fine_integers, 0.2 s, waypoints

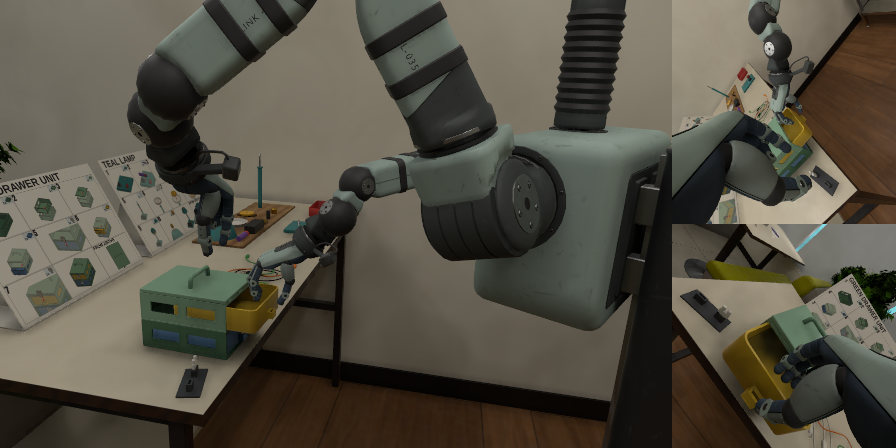R 531 102 911, 12 9 -99, 77 62 15, 32, tips 13 17 105, 17 61 106, 3 61 106, -10 62 102. L 407 310 1093, -1 0 -100, -46 89 0, 19, tips 12 -17 104, 13 -61 105, 5 -37 63, -9 -34 55. Base. Camera -167 724 1323, 63 -73 -27, -75 -66 4
53106,10155,91055,13163,27651,2077,3165,1303,1690,10481,1740,6123,10561,329,6108,10590,-1031,6206,10238,40666,30976,109345,7401,-30477,-31,1917,1229,-1749,10415,1265,-6142,10536,542,-3710,6302,-865,-3408,5535,0,0,0

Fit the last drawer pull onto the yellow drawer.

53107,10158,93376,13162,27661,2048,3155,1289,1704,10481,1736,6118,10563,332,6114,10586,-1036,6225,10241,40642,30962,109360,7399,-30470,-51,1932,1195,-1670,10427,1234,-6147,10535,537,-3695,6328,-865,-3402,5485,18,-2,-3
